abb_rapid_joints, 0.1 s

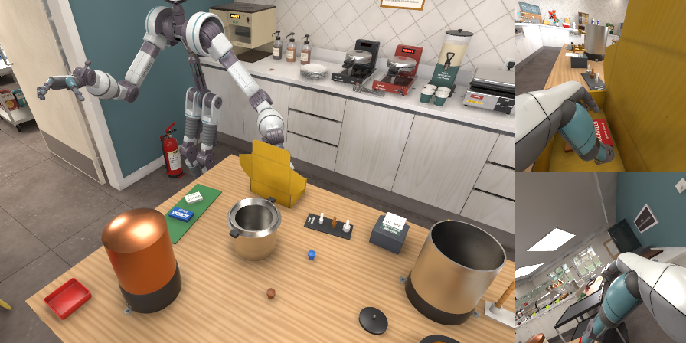R joints 52 4 -29 91 17 -36 72, 866 149 478, 41 87 -27, 89 -31 34, 119, tips 21 -14 152, 30 130 154, 6 130 155. L joints -9 36 47 80 26 -43 68, 376 960 64, 62 4 -78, 6 -100 0, 55, tips 21 -6 153, 21 -110 155, 9 -54 92. Torso joints 555. Base. Camera 1383 1617 1000, -64 -50 -58, -61 79 0
T_ROB_R: MoveAbsJ [52.2,4.0,-29.0,90.7,16.9,-35.7,72.1], vmax, fine, tool0;
T_ROB_R: g_MoveTo 119.0;
T_ROB_R: Set_thumb [21.4,-13.6,151.9];
T_ROB_R: Set_index [29.9,129.6,153.6];
T_ROB_R: Set_middle [5.8,130.3,154.5];
T_ROB_L: MoveAbsJ [-8.7,36.3,47.0,79.8,26.3,-42.6,68.3], vmax, fine, tool0;
T_ROB_L: g_MoveTo 55.1;
T_ROB_L: Set_thumb [21.5,-6.3,153.1];
T_ROB_L: Set_index [21.0,-109.7,154.7];
T_ROB_L: Set_middle [8.9,-53.9,92.4];
Set_torso [554.8];
Set_base [0.0,0.0,0.0];

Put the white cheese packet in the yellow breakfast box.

T_ROB_R: MoveAbsJ [52.1,4.0,-29.0,90.8,16.9,-35.7,72.1], vmax, fine, tool0;
T_ROB_R: Set_thumb [21.2,-13.5,151.9];
T_ROB_R: Set_index [30.0,129.5,153.6];
T_ROB_R: Set_middle [5.7,130.2,154.5];
T_ROB_L: MoveAbsJ [-11.2,36.9,49.0,84.6,27.1,-46.6,69.6], vmax, fine, tool0;
T_ROB_L: Set_thumb [21.6,-6.5,153.1];
T_ROB_L: Set_index [21.1,-109.6,154.6];
T_ROB_L: Set_middle [8.9,-54.0,92.0];
Set_base [-0.1,-0.1,0.0];
